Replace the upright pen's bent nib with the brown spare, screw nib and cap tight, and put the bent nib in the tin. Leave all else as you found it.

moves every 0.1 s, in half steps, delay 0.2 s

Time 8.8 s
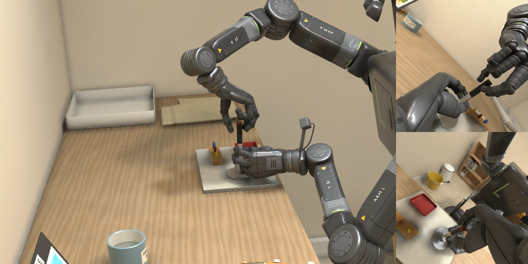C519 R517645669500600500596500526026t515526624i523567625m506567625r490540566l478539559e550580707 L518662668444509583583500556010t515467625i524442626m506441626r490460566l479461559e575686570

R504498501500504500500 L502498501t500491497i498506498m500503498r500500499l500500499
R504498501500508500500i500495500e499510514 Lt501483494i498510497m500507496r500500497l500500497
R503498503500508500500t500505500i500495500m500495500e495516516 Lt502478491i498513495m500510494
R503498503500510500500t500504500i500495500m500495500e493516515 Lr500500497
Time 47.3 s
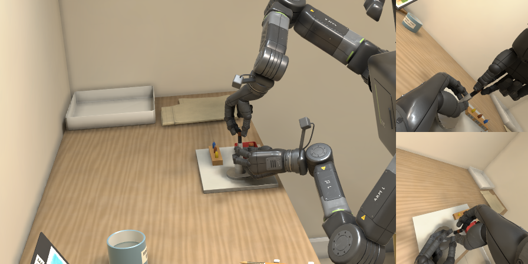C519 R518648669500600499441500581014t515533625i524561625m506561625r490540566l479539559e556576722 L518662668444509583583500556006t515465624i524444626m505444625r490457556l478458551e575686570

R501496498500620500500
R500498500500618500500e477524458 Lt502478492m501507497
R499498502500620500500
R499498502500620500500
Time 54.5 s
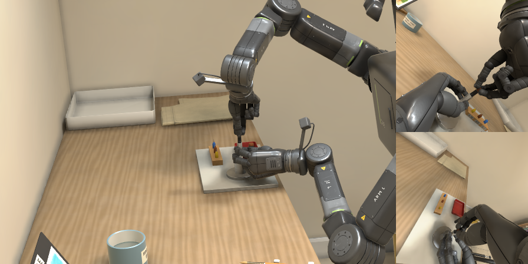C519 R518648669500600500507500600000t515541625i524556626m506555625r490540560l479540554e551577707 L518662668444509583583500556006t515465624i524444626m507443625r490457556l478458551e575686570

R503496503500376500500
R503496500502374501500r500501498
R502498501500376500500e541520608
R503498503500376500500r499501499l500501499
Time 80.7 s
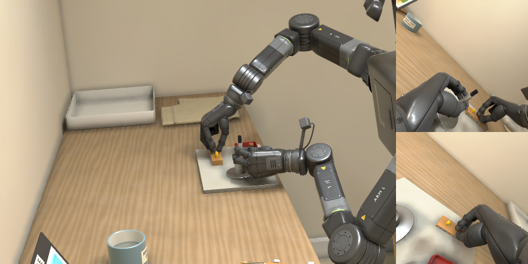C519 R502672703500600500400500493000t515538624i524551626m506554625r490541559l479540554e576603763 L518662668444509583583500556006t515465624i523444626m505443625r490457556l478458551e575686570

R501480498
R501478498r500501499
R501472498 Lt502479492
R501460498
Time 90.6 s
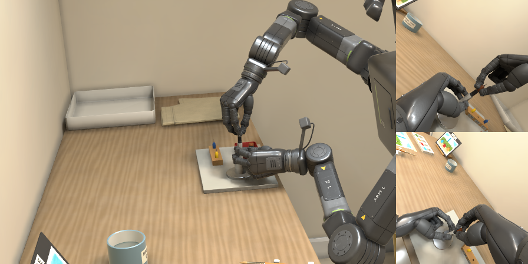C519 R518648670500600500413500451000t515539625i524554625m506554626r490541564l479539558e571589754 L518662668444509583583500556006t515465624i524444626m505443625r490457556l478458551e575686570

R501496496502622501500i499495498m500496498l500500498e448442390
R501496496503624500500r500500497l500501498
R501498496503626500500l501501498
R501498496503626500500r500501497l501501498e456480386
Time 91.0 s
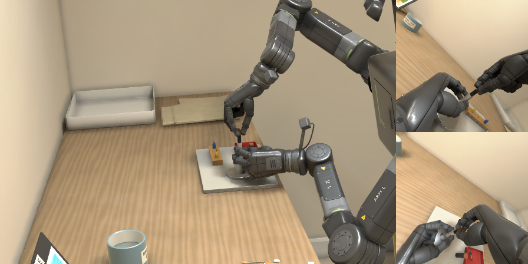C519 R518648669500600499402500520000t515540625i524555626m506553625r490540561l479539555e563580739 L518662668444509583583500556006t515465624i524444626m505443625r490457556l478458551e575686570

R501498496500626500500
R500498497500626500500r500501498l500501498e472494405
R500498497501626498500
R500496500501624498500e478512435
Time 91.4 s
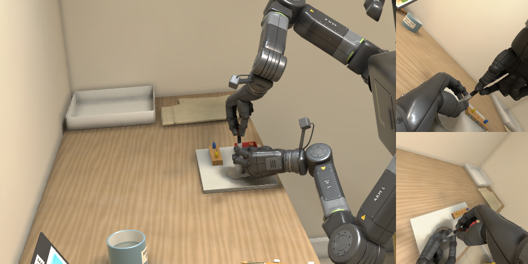C519 R518648669500600499447500585000t515540625i524555625m506553625r490541558l479540553e555575719 L518662668444509583583500556006t515465624i524444626m505443625r490457556l478458551e575686571

R500498500500624500500r499501499l499501499
R499498502500626500500
R499498502500626500500e483528489
R500498503500624500500
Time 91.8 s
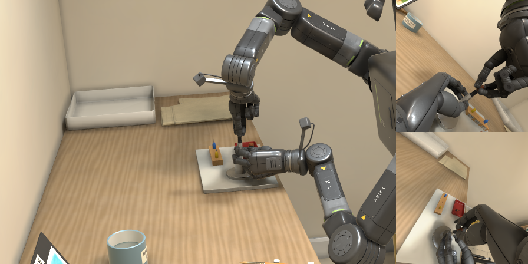C519 R518648669500600500525500597000t515540625i524555625m506553625r490542557l479541551e551577706 L518662668444509583583500556006t515465624i524444626m505443625r490457556l478458551e575686571

R502498501500624500500r500501499
R502498501500594500500t501508497i498497499m500497498r500501500l501499501
Rt501501498i499501499m500502499r500500502l500500503
Rt500494500i500505500m500507500r500498506l501498507
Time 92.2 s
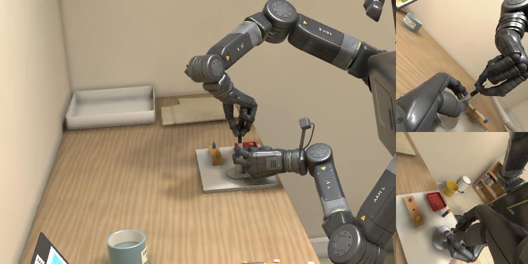C519 R517648669500600500588500548000t515540625i524555625m506553625r490542556l478542551e548582706 L518662668444509583583500556006t515465624i524444626m505443625r490457556l478458551e575686570

Rt500492500i500506500m500508500r500498509l501498507
R503496500t500492501m501507501
Rt500496500r500499504l501499503
Rm500501500
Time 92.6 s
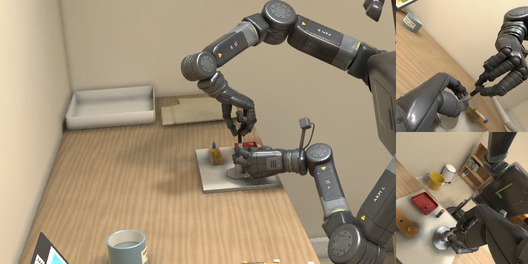C519 R517648669500600500596500529008t515536624i524559625m506559625r490541562l478540557e548583708 L518662668444509583583500556006t515465624i524444626m505443625r490457556l478458551e575686570

R503498500500490500500
R504498498500452500500m500499500e501492480
R503498497500410500500
R504498495500384500500
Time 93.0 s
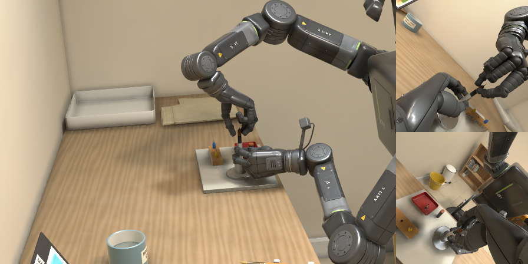C519 R517648669500600500595500530014t515532624i524562625m506562625r490540566l479539560e548583708 L518662668444509583583500556006t515465624i524444626m505443625r490457556l478458551e575686570

R504496495500380500500e512476492
R504498498500380500500
R504498501500380500500
R504498501502382501500e521476535
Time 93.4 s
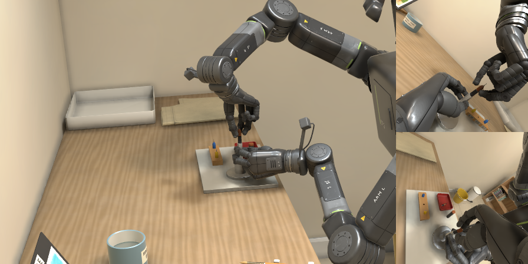C519 R517648669500600500557500582014t515532624i524562625m507561625r490540566l479539560e549580705 L518662668444509583583500556006t515465624i524444626m505443625r490457556l478458551e575686570

R504498501502382501500
R504496498500380500500
R504498501500380500500e530492577
R504496501500380500500
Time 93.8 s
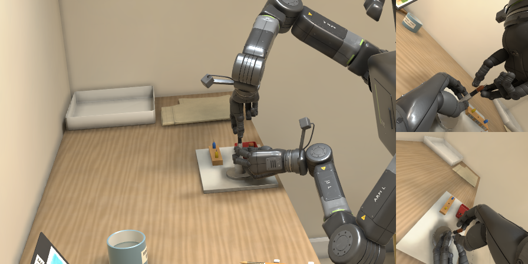C519 R518648669500600500482500598014t515532624i524562625m507561625r490540566l479539560e553575711 L518662668444509583583500556006t515465624i524444626m505443625r490457556l478458551e575686570

R503498503500382500500
R503498503500380500500e544524611
R503498503500380500500
R503498503500378500500
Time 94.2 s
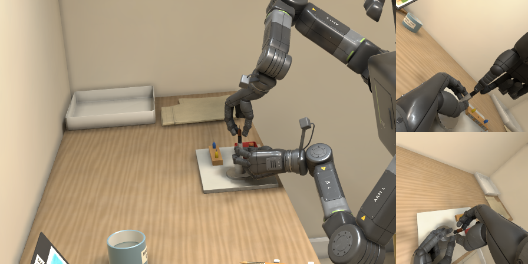C519 R518648669500600500418500557014t515532624i524562625m507561625r490540566l479539560e559575727 L518662668444509583583500556006t515465624i524444626m505443625r490457556l478458551e575686570

R502498501500382500500e548558599
R500498503499390502500
R499498502499402502500
R500498500497424500500t500504500i500495500m500495500
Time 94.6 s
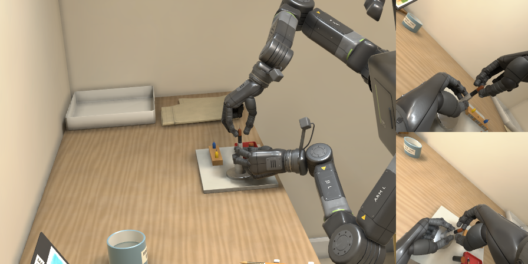C519 R519648669501600501402501482014t515532624i524562626m507561625r490540566l479539560e568584747 L518662668444509583583500556006t515465624i524444626m505443625r490457556l478458551e575686570

R498498499498454499500
R501498498500478500500t500504500i500494500m500495500
R501498498500488500500t500504500i500494500m500494500
R501498498500490500500t500504500i500494500m500499500
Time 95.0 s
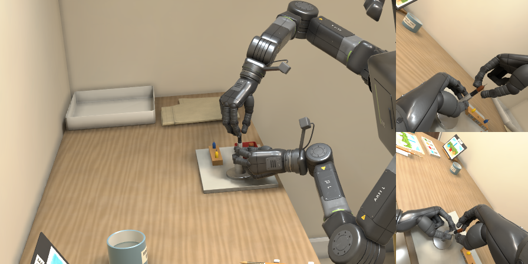C519 R518648670500600500423500436008t515535624i524558626m507558626r490540566l479539560e572592756 L518662668444509583583500556006t515465624i524444626m505443625r490457556l478458551e575686570

R500498500500492500500t500504500
R503498500500512500500t500503499i499498499m499497498e501490496
R504498498500546500500t500506497i499498498m499494497r500500497l500500498
R504498495500576500500l501500497
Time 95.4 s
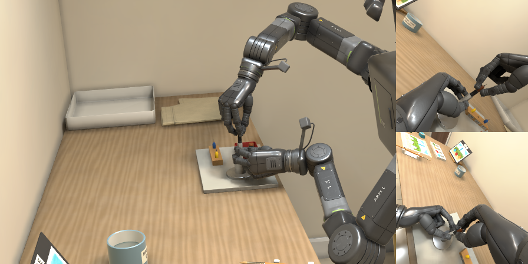C519 R518648670500600500428500430002t515537625i524553626m507556626r490540566l479539560e572593756 L518662668444509583583500556006t515465624i524444626m505443625r490457556l478458551e575686570

R502498494500596500500t501506498i499496499m500494498r500500497
R502498494500606500500t501507499i499495499r500500497l501501497
R501498496500616500500t501508498m500494498r500500497
R501498496500620500500t501509497i499495498l500500498
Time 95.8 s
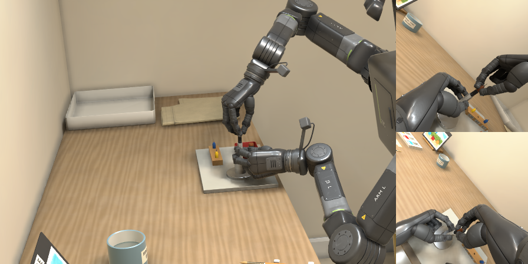C519 R518648670500600500407500464001t515538623i524553625m506555625r490540563l479539557e570587752 L518662668444509583583500556006t515465624i524444626m505443625r490457556l478458551e575686570

R501498496501624498500r500501497l500500498e447456382
R501498496501626498500l500500498
R501498496501626498500r500501497l500501498e458476383
R503498497501626498500
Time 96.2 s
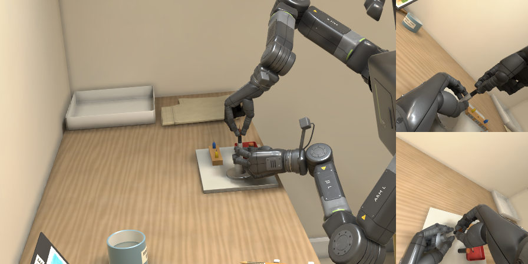C519 R518648669500600499408500539000t515538624i524552625m507554626r490540560l479539554e561578734 L518662668444509583583500556006t515465624i524444626m505443625r490457556l478458551e575686570

R503498497501626498500e472494405
R501498498501626498500r500501499l500501499
R500498497500624500500
R500498500500624500500e477524455
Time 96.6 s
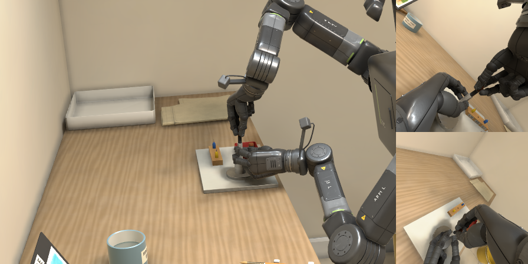C519 R518648669500600499466501594000t515538624i524552625m507554626r490541557l478540552e554575714 L518662668444509583583500556006t515465624i524444626m505443625r490457556l478458551e575686570

R500498500500624500500r500501499l500501499
R499498502500624500500
R500498503500624500500
R500498503500624500500e494518521
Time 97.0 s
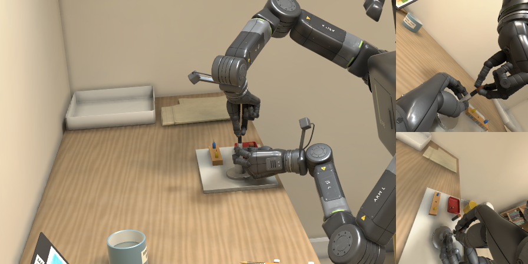C519 R518648669500600500544500590000t515539624i524552625m507554626r490542557l478541552e550579705 L518662668444509583583500556006t515465624i524444626m505443625r490457556l478458551e575686570

R502498501500596500500t500504499i499498500m500497499
R503498500500548500500t500499500i500501500m500501500
R503498500500508500500
R503498500500492500500t500498500i500502500m500502500
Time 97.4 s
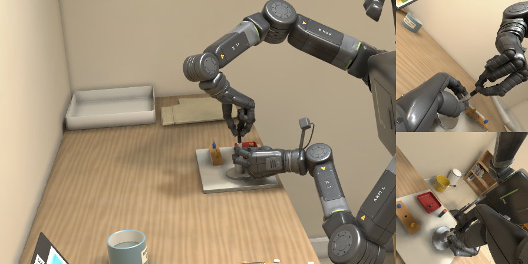C519 R517648669500600500594500533000t515538624i524552625m507554626r490542556l478542551e548582707 L518662668444509583583500556006t515465624i524444626m505443625r490457556l478458551e575686570

R501498498499464502500t500498500i500502500m500502500
R503498497499426502500t500497500i500503500m500503500
R504498495500394500500t500496500i500508499m500507499r500498503l501498502
R505498497502382501500t500497500i500509499r500498506l500499503e510478485
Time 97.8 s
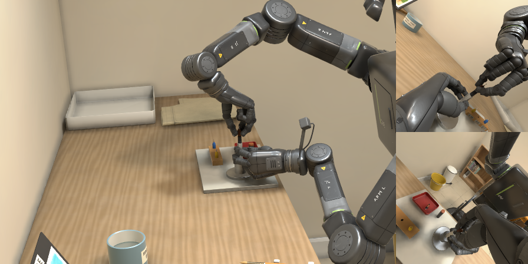C519 R517648669500600500594500535004t515536624i524554626m507556626r490542556l478542551e548583708 L518662668444509583583500556006t515465624i524444626m505443625r490457556l478458551e575686570

R504498498502380501500i499506500m500503500r500498506l500499504
R503496500500380500500i499501500r500500503l500499503
R504496501501382498500m500499500r500500502l501498504e520474526
R506498499500380500500i500499500r500500502
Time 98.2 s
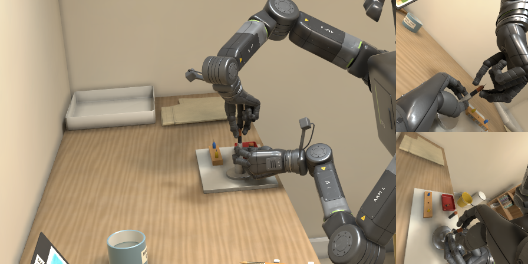C519 R518648669499600500547501588015t515533624i524563625m507563625r490540561l478541554e550579705 L518662668444509583583500556006t515465624i524444626m505443625r490457556l478458551e575686570

R506498499502382501500m500499500l501499503
R504498501500380500500r500500502
R502496501500382500500r500500502e533494583
R503498503500382500500l500500501
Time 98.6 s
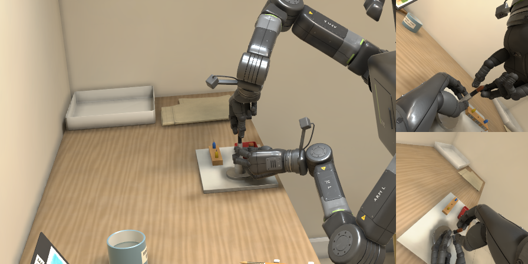C519 R518648669500600500471500596014t515532624i524562625m507562625r490540564l479539558e554575713 L518662668444509583583500556006t515465624i524444626m505443625r490457556l478458551e575686570

R504498501500382500500
R504498501500380500500e546534615
R503498503500380500500
R500498503499380502500
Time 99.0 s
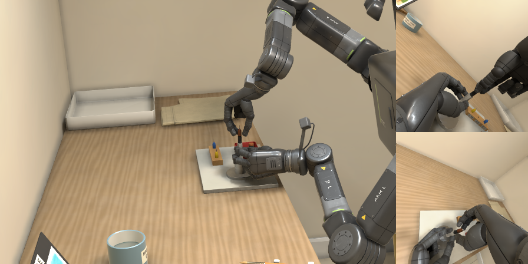C519 R518648669500600500412500548014t515532624i524562625m507561626r490540566l479539559e560576730 L518662668444509583583500556006t515465624i524444626m505443625r490457556l478458551e575685570

R500498503499386502500e549556592
R499498502499396502500
R499498502500410500500t500502500i500497500m500496499
R500498500500440500500t500504500i500496500m500494499
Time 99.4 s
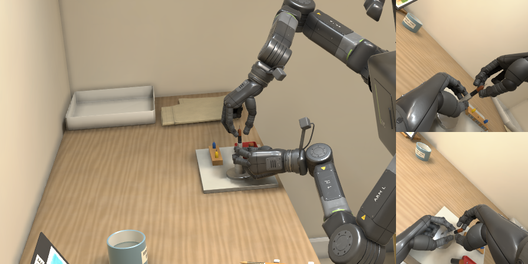C519 R519648669500600500404500472014t515532624i524562625m507561626r490540566l479539559e569585750 L518662668444509583583500556006t515465624i524444626m505443625r490457556l478458551e575686570

R500498500500468500500i500496500m500495500
Rt500504500i500496500m500496500
Rt500503500i500496500m500501500
Rt500503500i500495500
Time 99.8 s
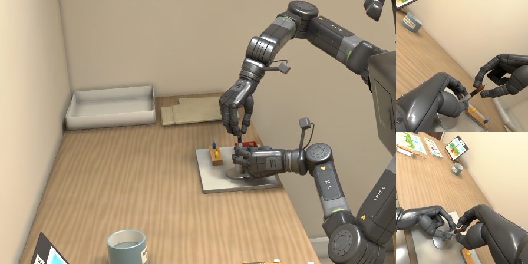C519 R518648670500600500424500434007t515535624i524558625m507557625r490540566l479539559e572591756 L518662668444509583583500556006t515465624i524444626m505443625r490457556l478458551e575686570

Rt500499500i500495500
Rt500501500i499499500m500499500
R503498497500520500500t501505498i499499499m500497499r500500498l500501499
R503498497500552500500t500504499r500500497l501501498
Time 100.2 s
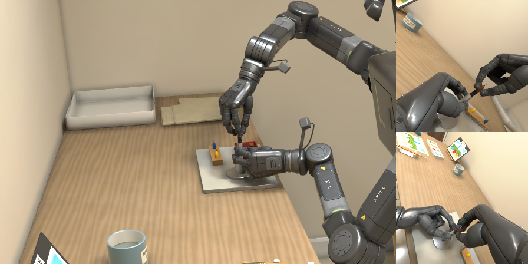C519 R518648670500600500425500434003t515537624i524554626m507558625r490540566l479539559e572592756 L518662668444509583583500556006t515465624i524444626m505443625r490457556l478458551e575686570

R504498495500580500500t500505499i500498499m499497499l501500497
R504496495500598500500i499497499m499496499r500500497l500500497
R501498496500610500500t501506498i499496499r500500497
R501496496500616500500t501507498m500496499l500500498
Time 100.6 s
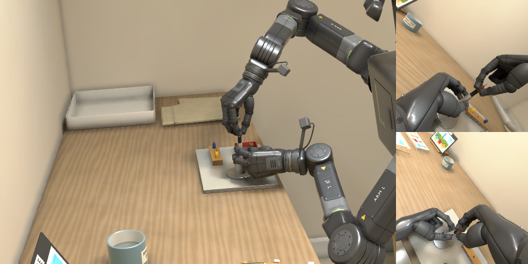C519 R518648670500600500410500456002t515538624i524554625m507557625r490540563l479539557e571588753 L518662668444509583583500556006t515465624i524444626m505443625r490457556l478458551e575686570

R501498496500622500500i499495498m500495498r500500497l501501498e447450387
R501498496502622501500i499496498l501501498
R501498496502624501500t501508497i499495498r500501497l500501498
R501496496500624500500i499496499l500501498
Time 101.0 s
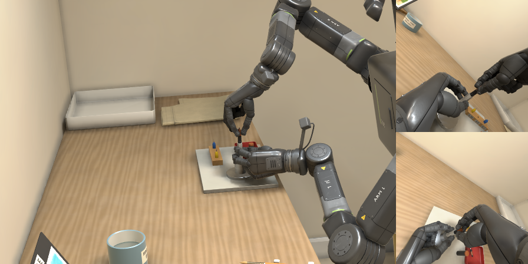C519 R518648669500600499404501527001t515539624i523554625m506556625r491540560l479539555e562579737 L518662668444509583583500556006t515465624i524444626m505443625r490457556l478458551e575686570

R500496497500624500500e466496402
R500498497500624500500r499501499l500501499e477494411
R501498498500622500500
R500496500500624500500
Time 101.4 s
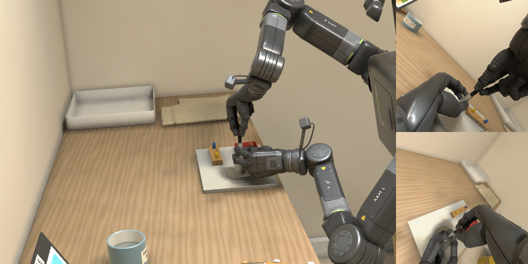C519 R518648669500600499453500588000t515539624i524554625m506555625r491541557l479541552e554576717 L518662668444509583583500556006t515465624i524444626m505443625r490457556l478458551e575686571

R499498502500624500500t501508498r500501499l500501499e476526460
R499498502500622500500
R502498501500622500500
R502498501498622499500
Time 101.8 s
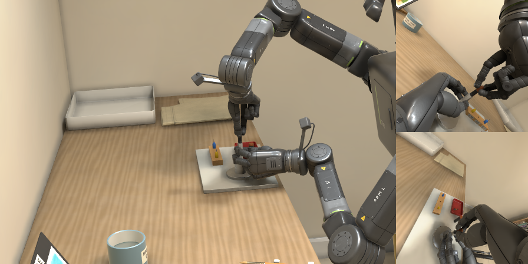C519 R517648669500600500531500595000t515539624i523553625m506555625r490542557l478542552e550578706 L518662668444509583583500556006t515465624i524444626m505443625r490457556l478458551e575686571

R500498503498618499500t501507497r500501500e494518523
R502498501500582500500t500503499i500498499m500498499
Rt500499500i500501500m500501500r500499500
R504498498500502500500t500499500r500499500
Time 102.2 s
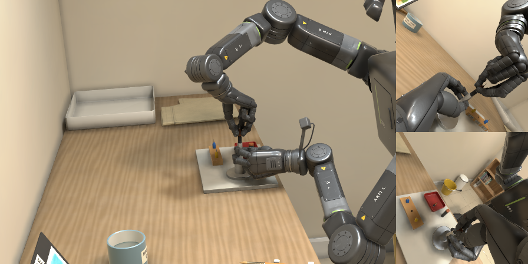C519 R517648669500600500590500544000t515539624i523553625m506555625r490542556l478542551e548583707 L518662668444509583583500556006t515465624i524444626m505443625r490457556l478458551e575686570

R501498498500488500500t500498500i500502500m500502500
R501498498500456500500t500498500i500503500m500502500
R504498498499420502500t500496500i500506500m500505500l500500501
R505498497499392502500t500496500i500507500m500505500r500498503l500499501
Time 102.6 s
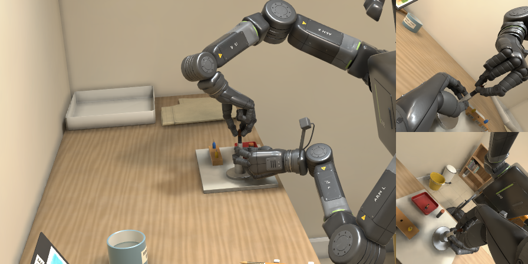C519 R517648669500600500595500531003t515537624i524555626m506557625r490542556l478542551e548583708 L518662668444509583583500556006t515465624i524444626m505443625r490457556l478458551e575686570

R505496497500382500500i500505500m500503500r500499506l500498503e512476489
R504496498502380501500i500502500r500499505l501498506
R503496500502380501500l500499503
R503498500502380501500i500499500r500500502l501498503e522474531
